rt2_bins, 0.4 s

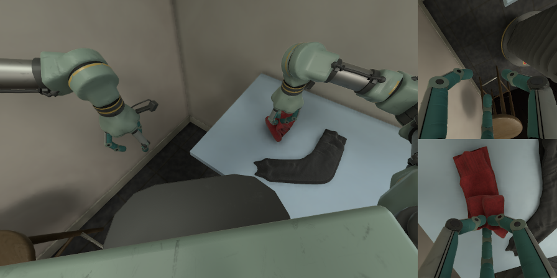R 450 -318 901, 5 -13 -99, -99 11 -6, 5, tips 0 -11 145, 8 4 144, -11 5 145. L 401 176 931, 0 1 -100, -63 -78 0, 60, tips 0 38 147, 33 -19 147, -33 -19 147. Base. Head -8 56. Camera 96 -11 1364, 55 -8 -83, -14 -99 0

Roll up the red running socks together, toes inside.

0 143 107 125 174 149 152 255 128 128 128 128 128 128 128 128 128 128 128 128 128 128 128 147 128 128 128 128 128 128 128 128 128 128 128 128 128 128
